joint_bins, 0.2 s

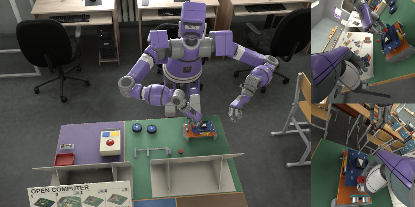R joints 98 43 -81 116 72 -57 7, 451 -21 82, 0 -1 -100, 41 91 -1, 8, tips 15 31 124, 15 62 125, 7 45 62, -10 43 56. L joints 56 69 -28 126 73 -49 -28, 489 199 152, 49 1 -87, -37 91 -19, 23, tips 15 -28 124, 24 -66 126, 6 -66 125, -10 -40 66. Torso joints 432. Base. Camera 1549 -325 1363, -71 5 -70, 8 100 -1

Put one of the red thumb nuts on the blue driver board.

120 120 131 148 67 87 235 0 128 128 128 128 128 128 128 128 128 128 128 128 128 128 128 128 128 128 128 62 128 128 128 128 128 128 128 128 128 128 128 128 128 128 128 128
